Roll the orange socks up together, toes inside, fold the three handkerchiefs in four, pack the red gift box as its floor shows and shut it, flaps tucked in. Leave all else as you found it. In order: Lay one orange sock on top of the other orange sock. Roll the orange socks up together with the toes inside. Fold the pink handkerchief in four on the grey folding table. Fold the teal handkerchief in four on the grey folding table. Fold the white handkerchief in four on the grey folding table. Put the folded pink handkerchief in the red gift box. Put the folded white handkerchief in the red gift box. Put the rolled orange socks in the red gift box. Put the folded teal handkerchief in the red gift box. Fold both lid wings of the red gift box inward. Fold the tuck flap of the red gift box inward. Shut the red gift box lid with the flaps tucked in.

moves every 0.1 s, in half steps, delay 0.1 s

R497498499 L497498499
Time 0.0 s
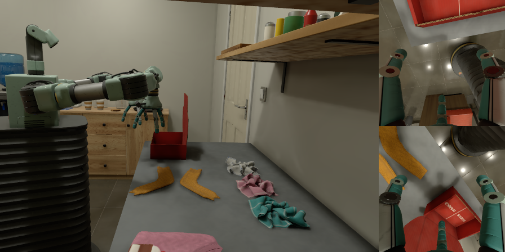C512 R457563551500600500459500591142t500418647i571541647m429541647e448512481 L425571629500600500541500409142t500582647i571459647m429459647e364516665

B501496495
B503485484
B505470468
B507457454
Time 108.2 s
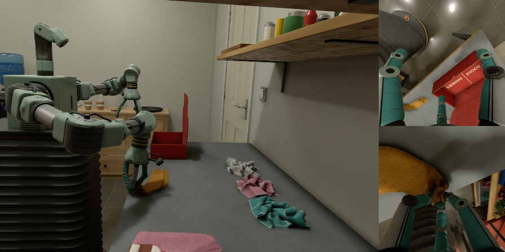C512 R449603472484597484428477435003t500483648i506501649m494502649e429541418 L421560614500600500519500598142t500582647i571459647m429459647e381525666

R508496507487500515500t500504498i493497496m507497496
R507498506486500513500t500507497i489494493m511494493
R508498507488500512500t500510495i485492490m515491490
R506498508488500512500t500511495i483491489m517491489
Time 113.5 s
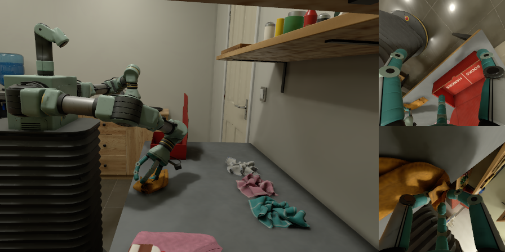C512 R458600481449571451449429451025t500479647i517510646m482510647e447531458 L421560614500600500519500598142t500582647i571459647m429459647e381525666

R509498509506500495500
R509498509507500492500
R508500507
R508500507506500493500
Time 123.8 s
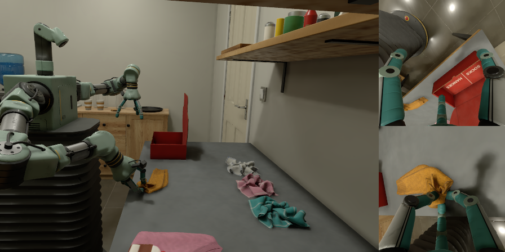C512 R456605477546578541442562447014t500486647i513508648m486508647e392554392 L421560614500600500519500598142t500582647i571459647m429459647e381525666

R501500502t500507499i493496498m506497499
R502500504t500507499i493495498m506497499
Rt500502499i497498498m506497499
R501500502m507496499
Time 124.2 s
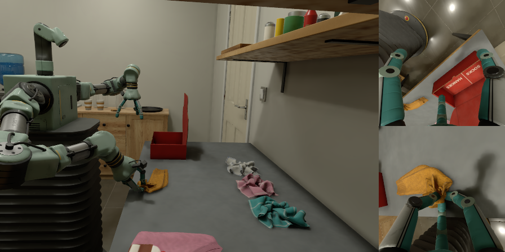C512 R456605477546578541442562447008t500489648i510507648m489507648e393555393 L421560614500600500519500598142t500582647i571459647m429459647e381525666

R503500501
R503500501m508495498
Rt500507497i493495497m507496496
Rt500511495i489493494m511494493
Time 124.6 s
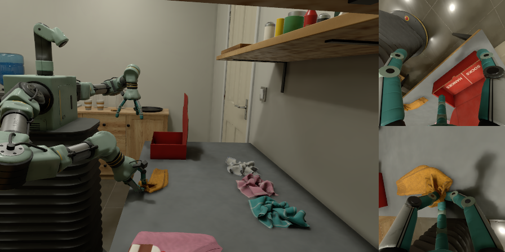C512 R457605477546578541442562447007t500487648i510507648m491505649e393555393 L421560614500600500519500598142t500582647i571459647m429459647e381525666

Rt500514494i486491492m514492490
Rt500513494
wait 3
R498496501495500504500
R498494501492498511500
R501488502485498516500
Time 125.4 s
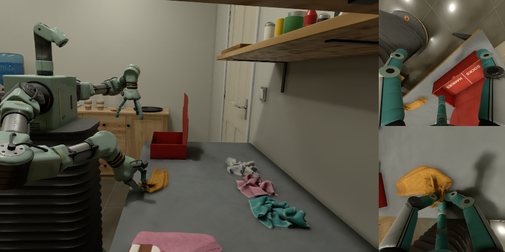C512 R457605477546579541442562447005t500489648i509506647m492505648e393555393 L421560614500600500519500598142t500582647i571459647m429459647e381525666

R502484504482496522500
R503480505477494526500
R503478507473494528500
R504478509471494531500
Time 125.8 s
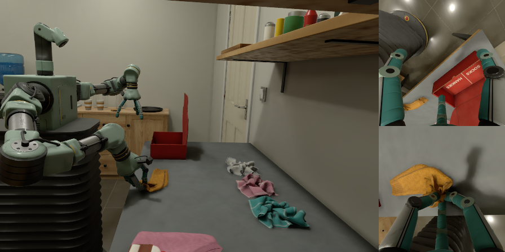C512 R457604478535587533436548440005t500489648i508506647m492505648e400554396 L421560614500600500519500598142t500582647i571459647m429459647e381525666

R504478509469492532500
R506478508468492531500
R504478509468492531500
R505478511467492529500
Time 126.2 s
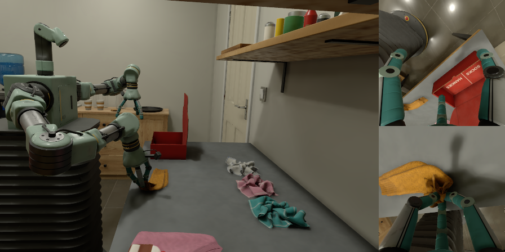C512 R458601479521595521433530432004t500489648i508506647m492505648e413550404 L421560614500600500519500598142t500582647i571459647m429459647e381525666

R506480513467492529500
R509480514467490529500
R510482513467490529500
R511482515467490529500
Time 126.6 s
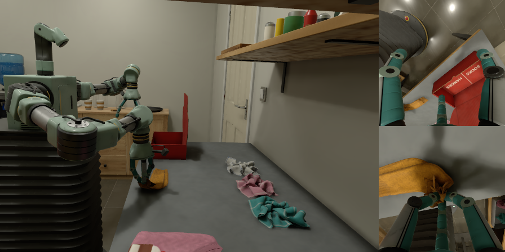C512 R459599480503600503433504426004t500489648i508506647m492505648e425544414 L421560614500600500519500598142t500582647i571459647m429459647e381525666

R509484515467490529500
R510486517466488527500
R510488517466488527500
R511492519465488525500
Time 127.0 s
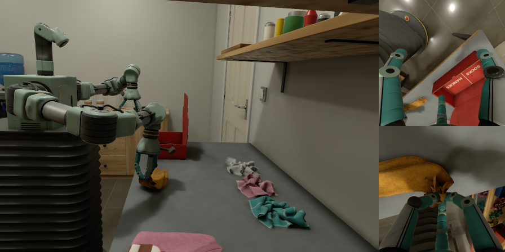C512 R460597482488598485439481423004t500489648i508506647m492505648e435537426 L421560614500600500519500598142t500582647i571459647m429459647e381525666

R513496518465488525500
R513498518465488523500
R513500518465488523500
R511500519465488523500
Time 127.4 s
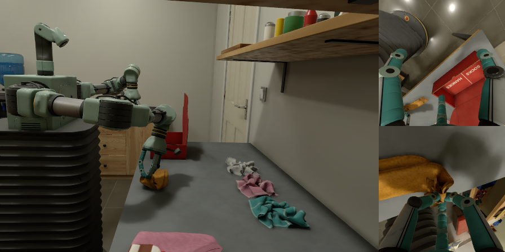C512 R462596485476591466448458425004t500489648i508506647m492505648e443531441 L421560614500600500519500598142t500582647i571459647m429459647e381525666

R512502521465488523500
R513504523466486521500
R516504524466484518500
R514506524469484514500
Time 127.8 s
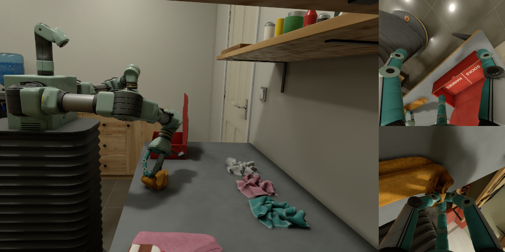C512 R464597488468579448460439432004t500489648i508506647m492505648e447527459 L421560614500600500519500598142t500582647i571459647m429459647e381525666

R513510523473484513500
R512512521477486508500
R510514517482488509500
R509514514487490506500
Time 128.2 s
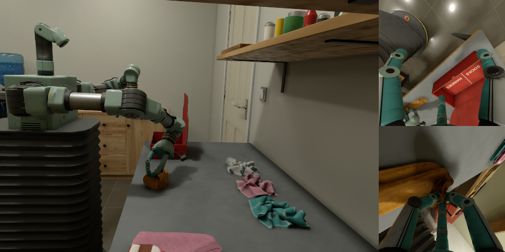C512 R466598491468568434470427439004t500489648i508507647m492505648e448527476 L421560614500600500519500598142t500582647i571459647m429459647e381525666

R504510509
R503506505496496502500
R498502501498498501500
hold
